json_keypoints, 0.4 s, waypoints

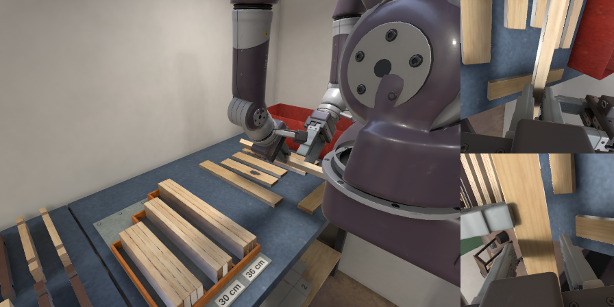R 293 -108 157, 1 70 -71, 0 -71 -70, 58. L 340 -65 161, 1 -71 -71, 0 -71 71, 13. Base. Camera 31 448 456, 64 -63 -44, -71 -71 -2
{"right": {"points": [291.2, -192.7, 242.8, 292.7, -80.8, 184.7, 292.6, -135.9, 130.2]}, "left": {"points": [338.8, 20.0, 245.6, 339.8, -76.7, 172.6, 339.8, -53.0, 148.9]}, "base": [0.0, 0.0, 0.000]}

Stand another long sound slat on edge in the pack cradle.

{"right": {"points": [394.3, -122.5, 229.7, 395.7, -44.9, 130.3, 395.2, -117.7, 103.7]}, "left": {"points": [398.5, 111.9, 263.1, 399.6, 56.2, 156.3, 399.6, 74.9, 148.5]}}
